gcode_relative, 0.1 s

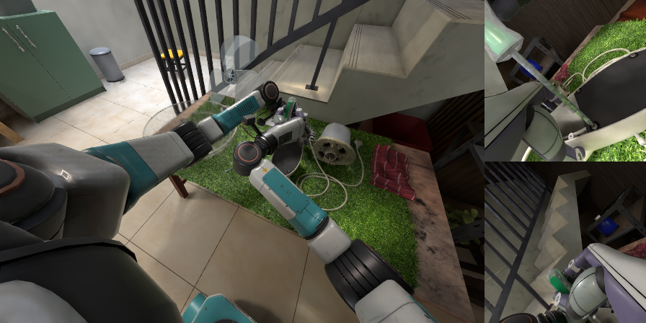R 615 155 272, 92 38 2, 38 -91 16, 17, tips 15 30 122, 21 63 123, 4 62 123, -12 59 119, -27 59 108. L 698 130 93, 20 -15 -97, -13 97 -18, 71, tips 15 -6 122, 22 -96 121, 3 -89 123, -12 -88 120, -28 -88 105. Camera 175 42 544, 53 35 -77, 55 -84 0

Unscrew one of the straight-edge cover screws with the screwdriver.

T1 G91 G1 X-0.2 Y0.6 Z-1.1 A-0.2 B0.0 C2.0 S2.0
T2 G91 G1 X-0.2 Y0.1 Z0.0 A0.0 B0.0 C0.0 S56.3
